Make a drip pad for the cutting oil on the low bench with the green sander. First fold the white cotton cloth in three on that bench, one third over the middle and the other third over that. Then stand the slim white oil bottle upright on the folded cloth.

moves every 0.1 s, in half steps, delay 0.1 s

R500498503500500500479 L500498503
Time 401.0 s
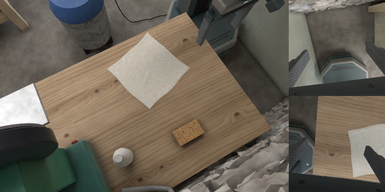C573 R554631346500600500412500452128e477563382 L680628345500600500412500452128e718568421

R496508498500498500500
R488522492500494500460
R480544486500488500500
R472564480500484500480
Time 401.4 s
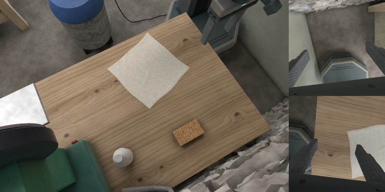C573 R553634345500600500413500450086e477563382 L680628345500600500412500452128e718568421

R465582475498482501500
R461592470498480501479
R461600470498480501500
R462602472498480501483 L503498503
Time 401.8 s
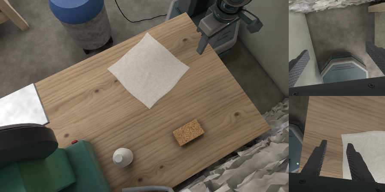C573 R548647341500600501419500441045e476565384 L680628345500600500412500452128e718568421

R469600477497480500500
R477592483497480500500
R482578489497480500500
R490562495498482501500
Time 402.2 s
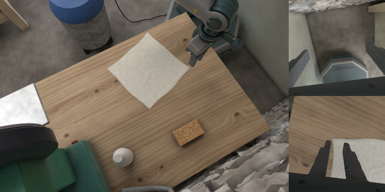C573 R542664337500600500426500432028e477571385 L680628345500600500412500452128e718568421

R496540498
R500520500500494500500
hold
hold
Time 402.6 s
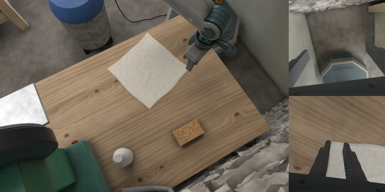C573 R542671336500600500431500428028e478575385 L680628345500600500412500452128e718568421

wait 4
R501494504
hold
hold
hold
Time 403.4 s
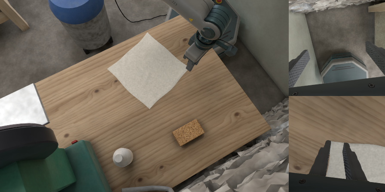C573 R542671336500600500431500427028e478575386 L680628345500600500412500452128e718568421

R498500504
R494512508
R488526516
R482544521
R480556523
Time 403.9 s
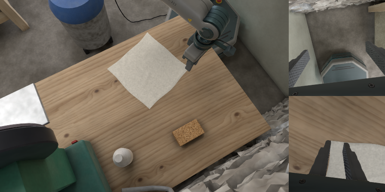C573 R541673337500600500431500428028e478575386 L680628345500600500412500452128e718568421

R483556517
R488552513
R494538508
R495528507
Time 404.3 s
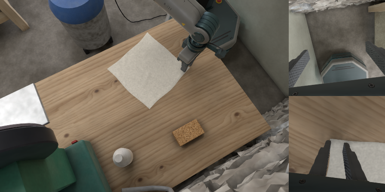C573 R538682340500600500431500427028e478578388 L680628345500600500412500452128e718568421

hold
hold
hold
hold
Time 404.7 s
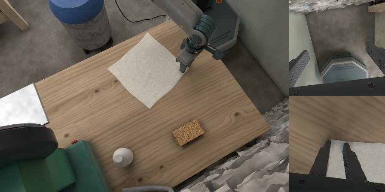C573 R537685340500600500431500428028e478580389 L681628345500600500412500452128e718568421

R500504503500500500496
R498504501500500500490
R497504500
R495504497500500500491
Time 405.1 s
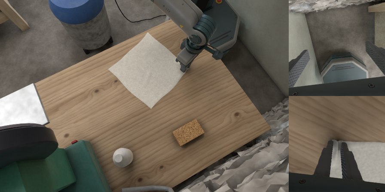C573 R537685340500600500431500428018e478580389 L680628345500600500412500452128e718568421

R493504495
R492504494500500500497
R492504494
R490504495
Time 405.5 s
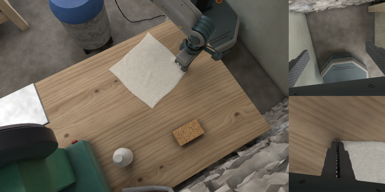C573 R537685339501600500431500427003e478579389 L681628345500600500412500452128e718568421

hold
hold
hold
R498504501500500503500
hold
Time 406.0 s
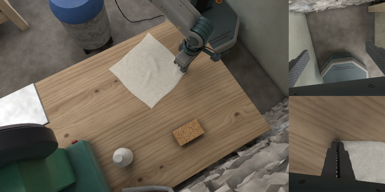C573 R536685338501600500431501427003e478579388 L681628345500600500412500452128e718568421

L500498503
hold
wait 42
R498500501
R494486500
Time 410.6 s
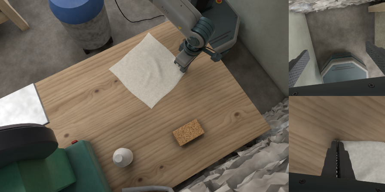C573 R536685338500600500431500427003e478579388 L680628345500600500412500452128e718568421

R490466495
R483442483
R473428473
R456430456
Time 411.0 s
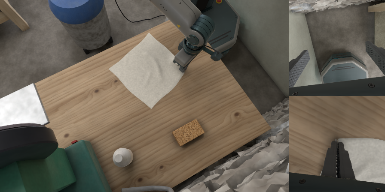C573 R534679336500600500431500427003e477576388 L680628345500600500412500452128e718568421

R444442442
R432472432
R430502429
R440532441
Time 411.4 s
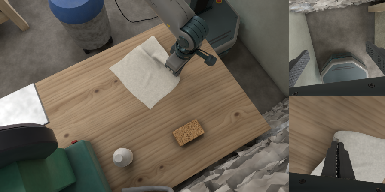C573 R524672327500600500431500427003e475569387 L680628345500600500412500452128e718568421

R456548456
R473552473
R484546485498500501511
R489528491
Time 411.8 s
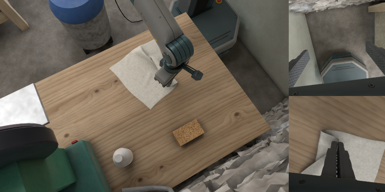C573 R517679319500600501431501427008e478574386 L680628345500600500412500452128e718568421

R491512492498500501514
R491498492
R493488492
R493470492
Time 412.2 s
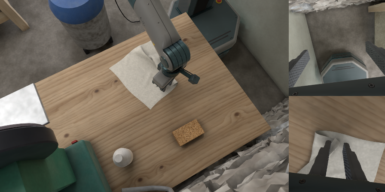C573 R515682317500600500431500427028e480577385 L680628345500600500412500452128e718568421

R493454495
R496458498
hold
hold
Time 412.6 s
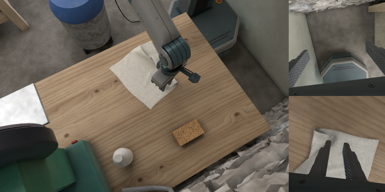C573 R514676316499600500431500427028e478574385 L680628345500600500412500452128e718568421

hold
hold
R495486525500508500500
R488474550500516500500
R477468584499526498500
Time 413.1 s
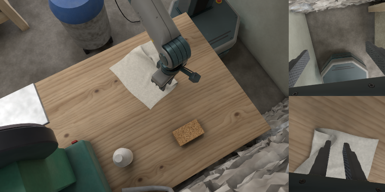C573 R514676317500600500430500428028e477573385 L680628345500600500412500452128e718568421

R473472606499534498500
R469482623500538500500
R469490628502540499500
R467494632502542499500
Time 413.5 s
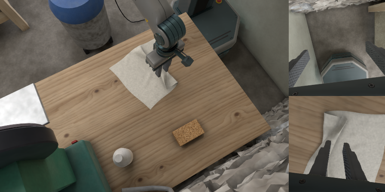C573 R510671332499600499419499441028e468558391 L680628345500600500412500452128e718568421

R467496632502542499500
R471496624502542499500
R474496610502540499500
R479496588502536499500
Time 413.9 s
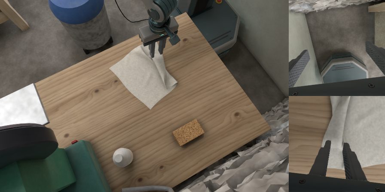C573 R505671353499600499408499462028e465539392 L680628345500600500412500452128e718568421

R484498567502528499500
R490498543502518499500
hold
hold
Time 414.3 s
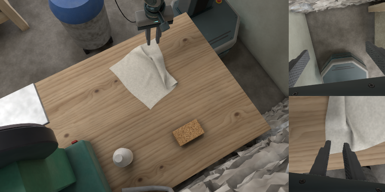C573 R502671365500600500402500478028e465532392 L680628345500600500412500452128e718568421

hold
hold
R502510514
R501524526500496500500
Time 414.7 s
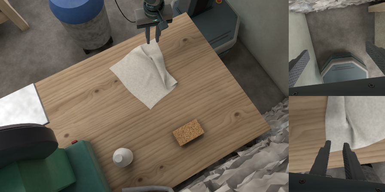C573 R502671366500600500402500480028e465531392 L680628345500600500412500452128e718568421

R502542538500494500500
R502554541498490501500
R503556537498490501500
R502552527500490500500
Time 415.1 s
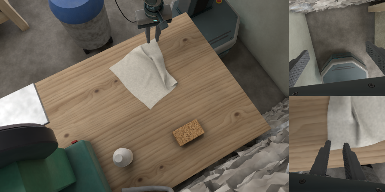C573 R502678371500600500403500476028e465536393 L680628345500600500412500452128e718568421

R502538514500492500500
R499528508500494500497
hold
R498506504500498500493
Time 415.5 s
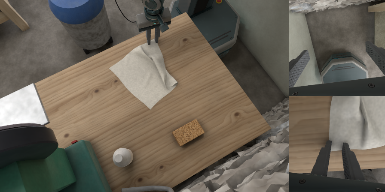C573 R502685373500600500404500472025e464544394 L680628345500600500412500452128e718568421

R497504503
R493504501500498500491
R490504501500500500491
R489504499498500501497
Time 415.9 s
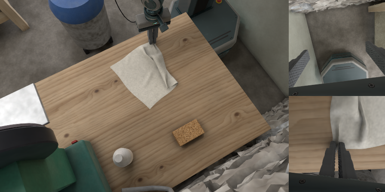C573 R502685373500600500404500471008e464544394 L680628345500600500412500452128e718568421

R489504499
R489504499
hold
hold
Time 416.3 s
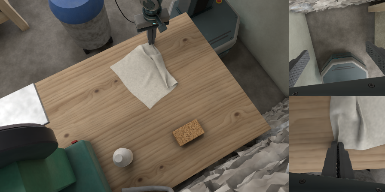C573 R500685373500600500404500471003e464543394 L680628345500600500412500452128e718568421

hold
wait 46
R495500504
R493488504501494502500
R487472501500488500500
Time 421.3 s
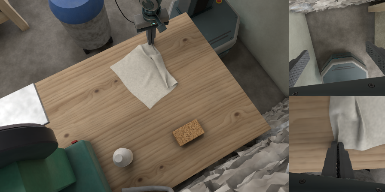C573 R500685373500600500404500471003e464543394 L680628345500600500412500452128e718568421

R480450496500482500500
R468436491500476500500
R456434483500472500500
R441440472500472500500
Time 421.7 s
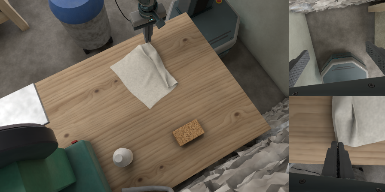C573 R496678372500600500408500461003e465535393 L680628345500600500412500452128e718568421

R429454461500472500500
R422472457500472500500e509466492
R421500455500470500500
R425524460500470500500
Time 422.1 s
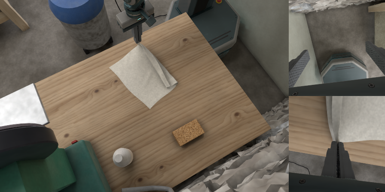C573 R484671365500600500416500446003e467524391 L680628345500600500412500452128e718568421

R440542468500470500500
R455550476500472500500
R473546484498474501500
R484538490498478501511
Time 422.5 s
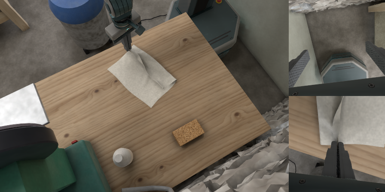C573 R474678360500600501426501433003e465530392 L680628345500600500412500452128e718568421

R489524494
R492510494498494501520
R491498492
R491488492
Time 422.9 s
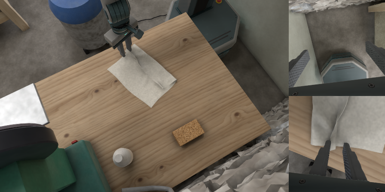C573 R472682358500600500431500428028e465537393 L680628345500600500412500452128e718568421

R492470494
R495456497
R499460498
R501474502
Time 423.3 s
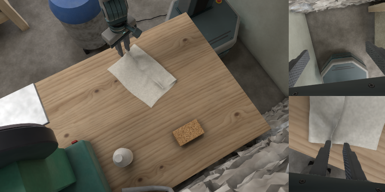C573 R471678357500600500431500428028e465533392 L680628345500600500412500452128e718568421

hold
hold
hold
hold
R495486488
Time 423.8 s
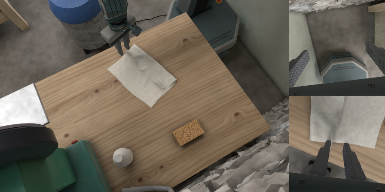C573 R471676356500600500431500428028e465530392 L680628345500600500412500452128e718568421

R486474472
R474470449
R466474434
R464482428
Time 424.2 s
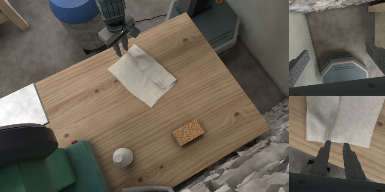C573 R469673352500600500431500428028e465529392 L680628345500600500412500452128e718568421

R466490431
R472494444
R479496457
R487496476
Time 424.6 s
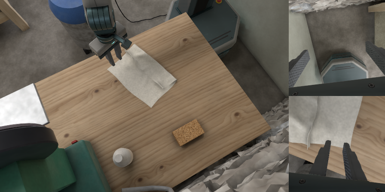C573 R463671341500600500431500428028e465535392 L680628345500600500412500452128e718568421

hold
hold
hold
R494510505500498500500
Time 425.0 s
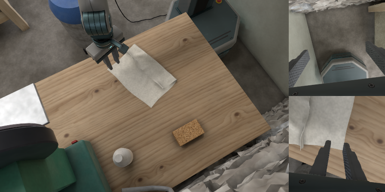C573 R461671337500600500431500428028e465538393 L680628345500600500412500452128e718568421

R486526512
R482544516
R480556517
R483556514
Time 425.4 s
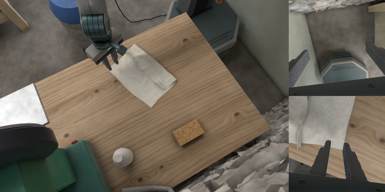C573 R459676339500600500432500427028e465541393 L680628345500600500412500452128e718568421

R488550511500498500500
R492536507
R498524504498498501497
R501512504
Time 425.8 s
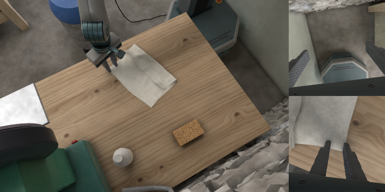C573 R457684340500600501432501427028e465550394 L680628345500600500412500452128e718568421

R501504504498500501492
R504502507
R505502509500500500492
R508502512
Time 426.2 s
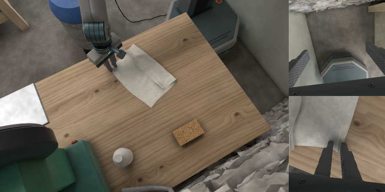C573 R457685340500600500432500427009e465552394 L681628345500600500412500452128e718568421

R508502512500500500497
R509502513
R508502512500500500504
R506502510
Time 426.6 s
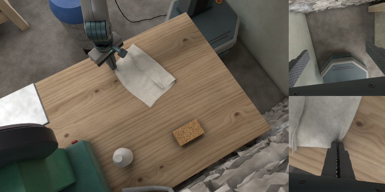C573 R458685341500600499432499427003e465550394 L680628345500600500412500452128e718568421

hold
hold
R504502505502500499495
hold
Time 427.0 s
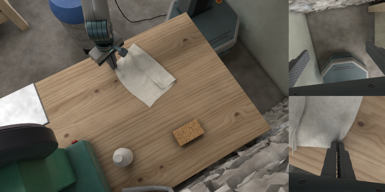C573 R459685342499600499432499427003e465550394 L680628345500600500412500452128e718568421

hold
hold
R502500506
R505486509
R509470513
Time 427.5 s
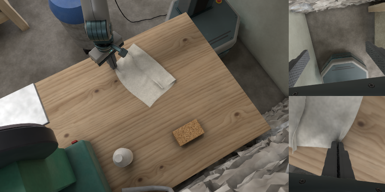C573 R459685342500600500432500427002e465550394 L680628345500600500412500452128e718568421

R517450520
R524434527
R535432543
R546436555
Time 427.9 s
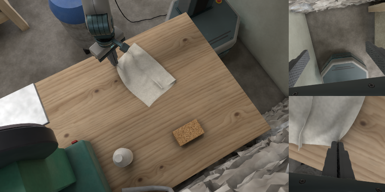C573 R461679344500600500432500426002e464541393 L680628345500600500412500452128e718568421

R555452566
R562472574
R565498574
R562522571
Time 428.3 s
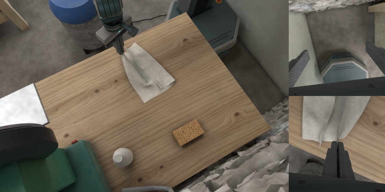C573 R469671354499600500432499426002e466526391 L680628345500600500412500452128e718568421

R551540559
R540548545
R525546531
R516540521500500500512
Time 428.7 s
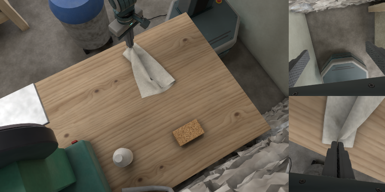C573 R478676364500600500432500426002e466528390 L680628345500600500412500452128e718568421

R512526514
R511510512498500501523
R509498511
R509488513
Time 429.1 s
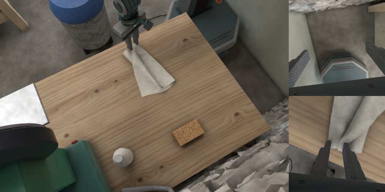C573 R480681366500600500432500426028e465534392 L680628345500600500412500452128e718568421

R509470511
R505456509
R504460507
hold
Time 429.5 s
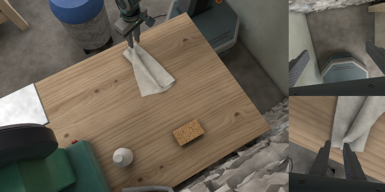C573 R481678367499600500432500426028e466530391 L680628345500600500412500452128e718568421

R504490505
hold
hold
R507486478500506500500
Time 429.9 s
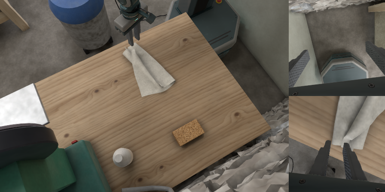C573 R482675368500600500432500426028e467527390 L680628345500600500412500452128e718568421

R512478450500514500500
R520474413500522500500
R526478393500528500500
R531484377500532500500
